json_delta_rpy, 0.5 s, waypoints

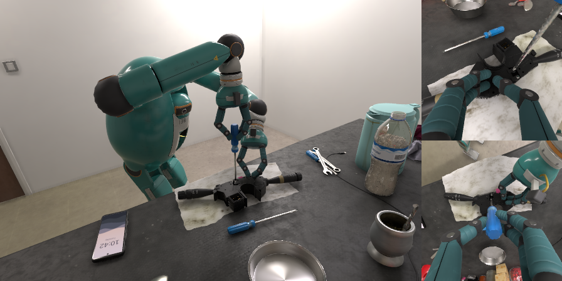R 449 -349 208, 1 -1 -100, 86 51 0, 9, tips 0 -13 144, 12 14 146, -12 10 145. L 493 -314 58, 1 -72 -69, -100 -1 0, 2, tips 0 10 145, 12 -9 146, -12 -10 147. Camera 582 -973 493, -28 86 -42, 96 28 -8

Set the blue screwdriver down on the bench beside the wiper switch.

{"right": {"position": {"x": -0.1, "y": -0.7, "z": -4.5}, "rotation": {"roll": 0.2, "pitch": 0.8, "yaw": 51.4}, "grip": 0.00, "thumb": {"thumb_x": 0.0, "thumb_y": 21.8, "thumb_z": -10.9}, "index": {"index_x": 0.0, "index_y": -20.5, "index_z": -9.4}, "middle": {"middle_x": 0.0, "middle_y": -14.6, "middle_z": -6.4}}, "left": {"position": {"x": 0.6, "y": 0.9, "z": -6.2}, "rotation": {"roll": 0.4, "pitch": 0.4, "yaw": 0.0}, "grip": 0.03, "thumb": {"thumb_x": 0.0, "thumb_y": 0.2, "thumb_z": 0.1}, "index": {"index_x": 0.0, "index_y": -0.3, "index_z": 0.1}, "middle": {"middle_x": 0.0, "middle_y": -3.3, "middle_z": 1.5}}}
